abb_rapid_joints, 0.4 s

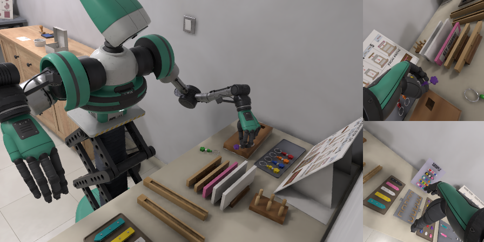R joints 10 75 39 115 80 -97 15, 415 -435 316, 0 0 -100, 100 0 0, 96, tips 15 -12 123, 21 106 124, 4 106 125, -13 107 122, -28 104 102. L joints 17 36 7 114 54 -83 -18, 498 295 84, 6 -1 -100, -86 51 -6, 7, tips 15 -36 124, 24 -58 125, 6 -58 125, -10 -43 56, -22 -42 51. Torso joints 229. Base. Camera 902 -585 738, -55 65 -52, 74 67 6
T_ROB_R: MoveAbsJ [9.8,74.8,38.8,115.1,79.9,-97.5,15.2], vmax, fine, tool0;
T_ROB_R: g_MoveTo 96.0;
T_ROB_R: Set_thumb [14.9,-12.0,123.1];
T_ROB_R: Set_index [21.1,105.6,124.2];
T_ROB_R: Set_middle [4.0,106.3,125.3];
T_ROB_R: Set_ring [-12.5,106.7,121.6];
T_ROB_R: Set_little [-28.1,104.4,102.2];
T_ROB_L: MoveAbsJ [16.7,36.2,6.9,114.1,53.6,-82.9,-18.3], vmax, fine, tool0;
T_ROB_L: g_MoveTo 6.7;
T_ROB_L: Set_thumb [14.8,-36.2,123.8];
T_ROB_L: Set_index [24.1,-57.5,125.5];
T_ROB_L: Set_middle [5.8,-58.4,124.8];
T_ROB_L: Set_ring [-10.0,-43.0,55.8];
T_ROB_L: Set_little [-21.7,-41.6,51.4];
Set_torso [228.9];
Set_base [0.0,0.0,0.0];

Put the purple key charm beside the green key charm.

T_ROB_R: MoveAbsJ [9.9,74.8,38.8,115.1,79.9,-97.5,15.2], vmax, fine, tool0;
T_ROB_L: MoveAbsJ [7.4,35.0,7.1,124.4,67.8,-89.2,-30.1], vmax, fine, tool0;
T_ROB_L: g_MoveTo 0.0;
T_ROB_L: Set_thumb [16.5,-47.9,119.7];
T_ROB_L: Set_index [22.8,-50.2,123.1];
T_ROB_L: Set_middle [5.8,-53.6,122.3];
T_ROB_L: Set_ring [-10.3,-42.5,55.9];
T_ROB_L: Set_little [-21.0,-40.7,52.2];
